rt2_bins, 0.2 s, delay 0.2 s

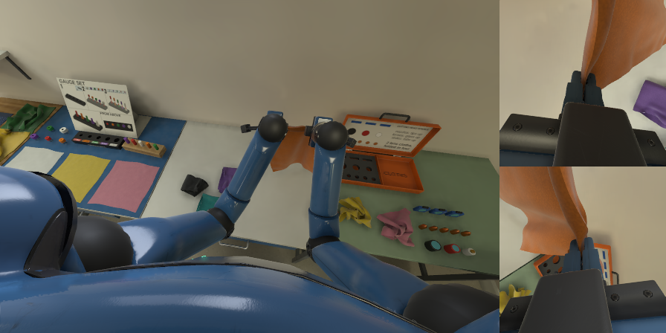R 610 -139 1171, 73 -1 -68, 68 0 73, 7. L 611 11 1170, 73 0 -69, -69 0 -73, 7. Base. Head 10 58. Camera 99 12 1688, 52 9 -85, 17 -98 0

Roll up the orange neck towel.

0 141 128 128 128 129 128 242 141 128 128 128 129 128 240 128 128 128 128 128
